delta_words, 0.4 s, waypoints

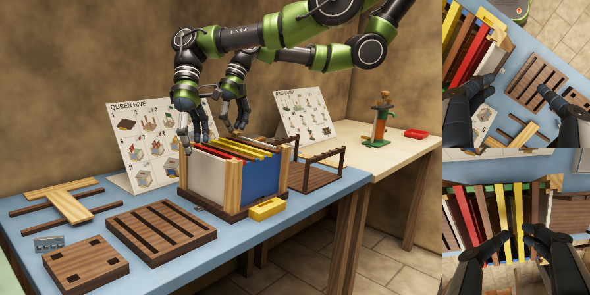R 50 236 996, 10 99 6, 70 -11 70, 19, tips 0 -19 145, 12 17 146, -12 18 146. L -57 233 794, 17 99 2, -28 7 -96, 70, tips 0 44 145, 12 -43 147, -12 -43 147. Base. Camera 455, 1 29 96, 100 -3 0

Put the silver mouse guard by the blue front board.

R up 2 away 4 tipaway 0 close 1t500500500i500500500m500500500 L right 0 open 1t500500501i500500500m500500500 B500500500
